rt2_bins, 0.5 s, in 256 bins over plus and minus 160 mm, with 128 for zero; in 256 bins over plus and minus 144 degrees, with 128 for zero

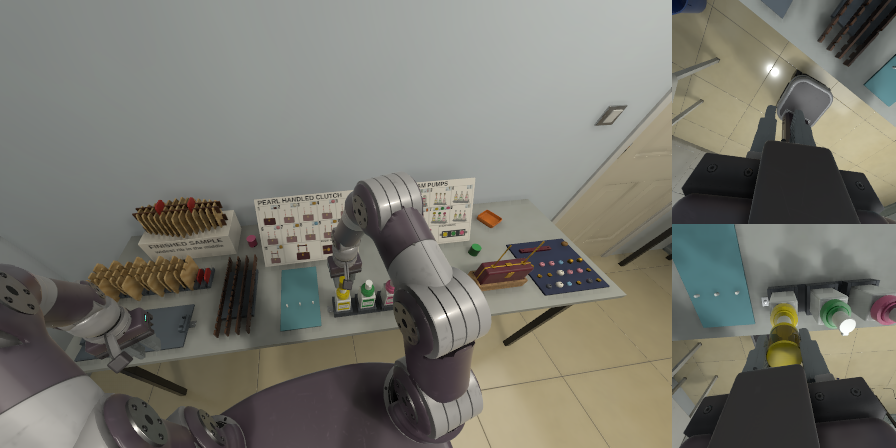R 419 -143 205, 1 0 -100, 0 -100 0, 39. L 306 363 300, 0 0 -100, 31 -95 0, 22. Base. Camera 20 -18 915, 67 -17 -73, -24 -97 0

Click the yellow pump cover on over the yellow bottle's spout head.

0 128 128 117 128 128 128 174 128 128 128 128 128 128 195 128 128 128
